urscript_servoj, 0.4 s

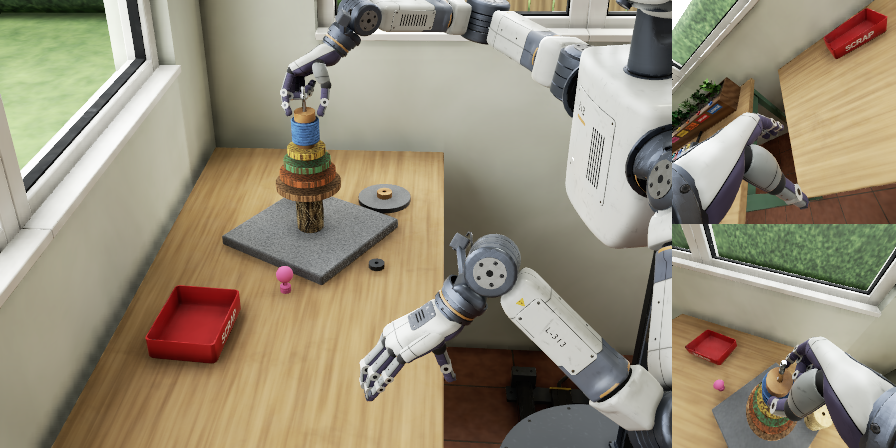R joints 100 75 -88 100 89 -56 50, 592 -354 301, 10 46 -88, 97 -23 -1, 33, tips 15 14 124, 15 80 125, 6 43 74, -10 41 66, -21 39 59. L joints 19 46 -3 126 41 -96 27, 492 320 162, 0 0 -100, -100 0 0, 96, tips 15 12 123, 21 -106 124, 4 -106 125, -13 -107 122, -28 -104 102. Torso joints 607. Base. Camera 658 1204 958, -7 -86 -51, -99 10 -3
servoj([1.7419, 1.3109, -1.5378, 1.7483, 1.5464, -0.9809, 0.8709]) # right
rq_move(168) # right
set_thumb([0.015, 0.014, 0.124]) # right
set_index([0.015, 0.080, 0.125]) # right
set_middle([0.006, 0.043, 0.074]) # right
set_ring([-0.010, 0.041, 0.066]) # right
set_little([-0.021, 0.039, 0.059]) # right
servoj([0.3240, 0.7953, -0.0535, 2.1930, 0.7241, -1.6718, 0.4648]) # left
rq_move(0) # left
set_thumb([0.015, 0.012, 0.123]) # left
set_index([0.021, -0.106, 0.124]) # left
set_middle([0.004, -0.106, 0.125]) # left
set_ring([-0.013, -0.107, 0.122]) # left
set_little([-0.028, -0.104, 0.102]) # left
set_torso([0.607])
set_base([0.000, 0.000, 0.0000])

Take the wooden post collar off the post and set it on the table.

servoj([1.7349, 1.3123, -1.5399, 1.7513, 1.5407, -0.9708, 0.8757]) # right
rq_move(236) # right
set_thumb([0.016, 0.035, 0.121]) # right
set_index([0.017, 0.059, 0.123]) # right
set_middle([0.006, 0.043, 0.071]) # right
set_ring([-0.010, 0.041, 0.063]) # right
set_little([-0.021, 0.040, 0.057]) # right
